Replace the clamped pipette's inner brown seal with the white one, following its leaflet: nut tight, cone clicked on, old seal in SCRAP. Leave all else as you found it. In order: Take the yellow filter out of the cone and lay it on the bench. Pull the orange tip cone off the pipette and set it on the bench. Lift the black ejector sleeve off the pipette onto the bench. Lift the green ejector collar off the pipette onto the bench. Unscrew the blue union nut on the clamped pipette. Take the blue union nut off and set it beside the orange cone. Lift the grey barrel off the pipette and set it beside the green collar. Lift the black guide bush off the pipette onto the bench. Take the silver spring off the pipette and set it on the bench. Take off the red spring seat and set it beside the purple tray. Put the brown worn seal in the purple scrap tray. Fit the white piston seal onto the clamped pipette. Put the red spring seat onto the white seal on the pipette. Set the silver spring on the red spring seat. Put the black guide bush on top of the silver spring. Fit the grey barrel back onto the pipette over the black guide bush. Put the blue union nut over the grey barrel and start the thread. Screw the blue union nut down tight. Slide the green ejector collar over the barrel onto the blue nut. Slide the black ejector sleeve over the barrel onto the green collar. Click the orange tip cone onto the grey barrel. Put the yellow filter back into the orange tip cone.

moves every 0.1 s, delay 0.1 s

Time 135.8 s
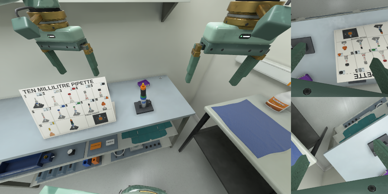C545 R543540302500600500401500511110e606503270 L444545322499600500401499511110e385510283

hold
L500500499 B501500502
B503499506
B507498511
B511497517
R500500500 B514497523
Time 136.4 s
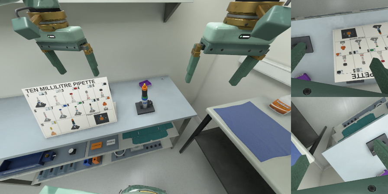C545 R543540302500600500401500511110e606503269 L444545322499600500401499511110e385510284

B516496528
B519495533
B522495537
B524495540
R500500501 B525495542
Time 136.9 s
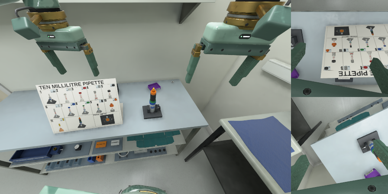C545 R543540302500600500401500511110e606503267 L444545322499600500401499511110e385510284

B526494544
B527494545
B527494545
B527494544
B526494543
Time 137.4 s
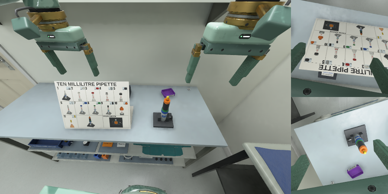C545 R544541302500600499401500511110e606503267 L444545322500600500401500511110e386510283

B524494541
L500499499 B522495538
B520496534
B518496530
B515496526
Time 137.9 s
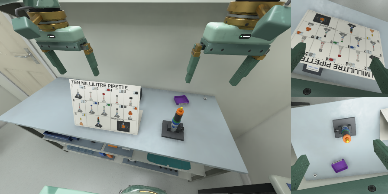C545 R544540302500600499401500511110e606503268 L444545322500600500401500511110e386510283

B512497520
B509498514
B505499509
hold
hold
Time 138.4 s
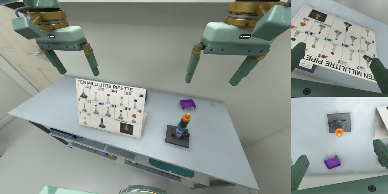C545 R544541302500600499401500511110e606503269 L444545322500600500401500511110e385510283

hold
hold
hold
hold
hold
R500501499 L500501499
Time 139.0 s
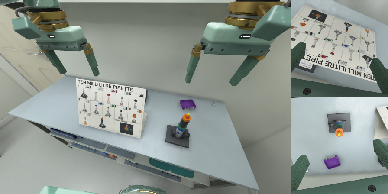C545 R544540302500600499401500511110e606503270 L444545322499600500401500511110e385510283

R500506500e500505501 L500506500e500501499
R500513501e501512502 L500513501e500506498
R500520501e502518503 L500520501e500513500
R500525501499500500500e503522505 L501525501499500500500e499517501
R500526500e503523506 L501526501e498518502
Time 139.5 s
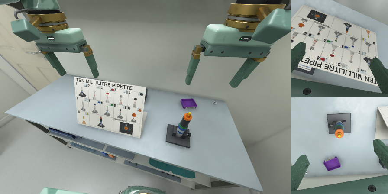C545 R543541301500600500401500511110e606503269 L444546320499600500401499512110e385508281

R500522500e503521505 L500522500e498517501
R500519499e503520505 L500519499e498515500
R500516499e502519504 L500516499e499512499
R500517499e502520505 L500517499e500511498
R500519499e503521506 L501519498e500509496
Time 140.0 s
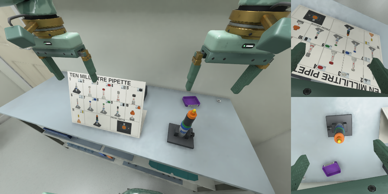C545 R543542296500600499401500511110e607503268 L443547316499600499401500511110e383505277

R500515499e502518504 L501515498501501500500e501506494
R500507497501500500500e501512502 L500507498e501503494
Le501500496
hold
L500500499
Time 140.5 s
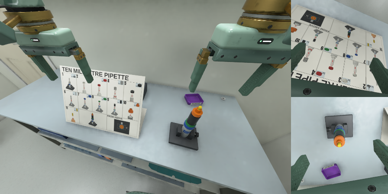C545 R542539291500600500401500511110e607502265 L443544311499600500401499512110e383499270

hold
hold
R499500500500506500500
R498503500500512501500
R498516500500515501500
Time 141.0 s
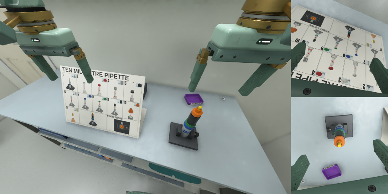C545 R542540292500600500401500514110e607502265 L443544311499600500401499512110e383499270

R498530501500517500500
R499537502500518500500
R500536503500518500460
R502525505500518500460 L500499499
R505513509500518500460
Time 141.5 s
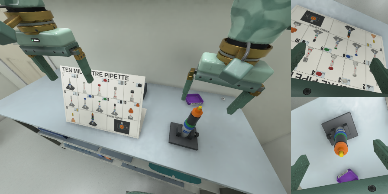C545 R542555293500600500411500545102e609511269 L443544311499600500401499512110e383499270

R508501514500518500460
R510494517500518500466
R507497513500517500500
R503504506500516500500
R501504502501510500500
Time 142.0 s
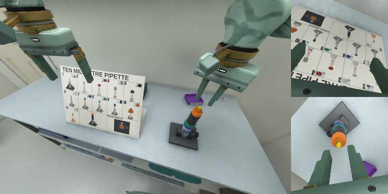C545 R545557300500600499431500573028e610514270 L443544311499600500401499512110e383499270

hold
hold
hold
hold
R499504497
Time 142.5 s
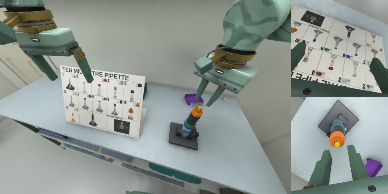C545 R546558301500600500438500578028e610515270 L443544311499600500401499512110e383499270

R498508494
R499512495
R500514498
R500512500
R500507500
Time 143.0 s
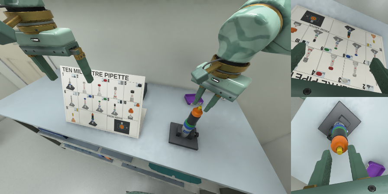C545 R545564299500600500438500578028e611517270 L443544311499600500401499512110e383499270

R500503499
R500500499500500499500
hold
R500500500500500500472
hold
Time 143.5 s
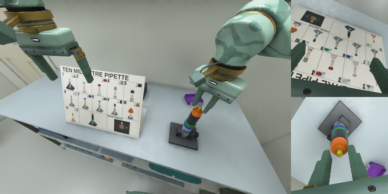C545 R545565299500600500438500578024e611518271 L443544311499600500401499512110e383499270

hold
hold
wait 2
R500489499
R500481501
R502484507
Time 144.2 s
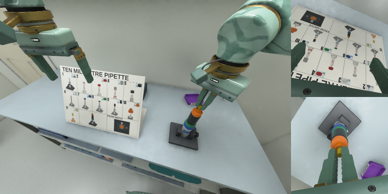C545 R545562299500600500438500578008e611517270 L443544311499600500401499512110e383499270

R505493515
R508510526
R510526533
R510536533
R510541530
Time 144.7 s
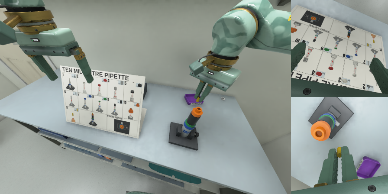C545 R549566312500600499438501578008e609518272 L443544311499600500401499512110e383499270

R509544527
R508546525
R506548521501499499500
R505550517
R504551512
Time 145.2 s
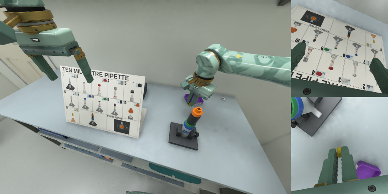C545 R553591326500600499437501578008e607530278 L443544311499600500401499512110e383499270

R503551507
R502545504
R501537501
R500525500
R500514499
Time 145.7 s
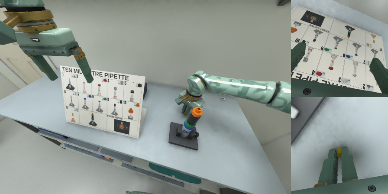C545 R554615329500600499437501578008e605544280 L443544311499600500401499512110e383499270

R500505499
R500503499
hold
hold
R500502499
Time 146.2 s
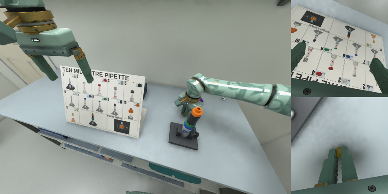C545 R554617330500600500438500578008e605545280 L443544311499600500401499512110e383499270

R500501499500500500520
hold
hold
hold
R500497500
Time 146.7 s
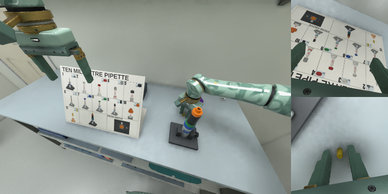C545 R554617329501600500438500578028e605545280 L443544311499600500401499512110e383499270

R500488500
R500476500
R499463499
R499454498
R499450497
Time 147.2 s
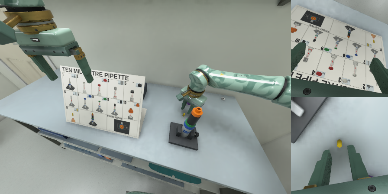C545 R554605329500600500437500578028e606540280 L443544311499600500401499512110e383499270

R498449494499500500506
R497450491
R496451486
R493455478
R491459472
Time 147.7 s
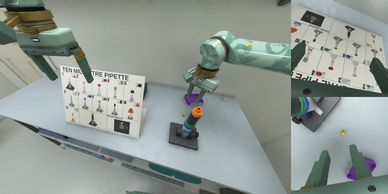C545 R552578324500600500437500578034e607525277 L443544311499600500401499512110e383499270

R489464466
R488470462499500501500
R489478462
R490486464
R492497474
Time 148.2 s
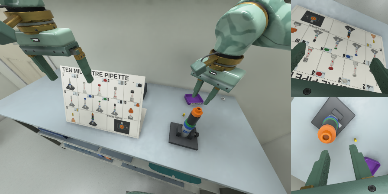C545 R547562305500600500437500578034e610516271 L443544311499600500401499512110e383499270

R495506485e502508502
hold
R500502498
hold
hold
R499509499
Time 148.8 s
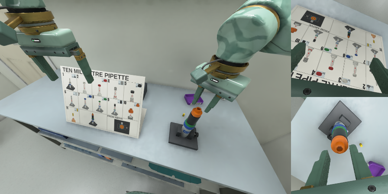C545 R545563299500600500437500578034e611517271 L443545311499600500401499512110e383499270

R499517499
R500515500
R501508500
R500503499
hold
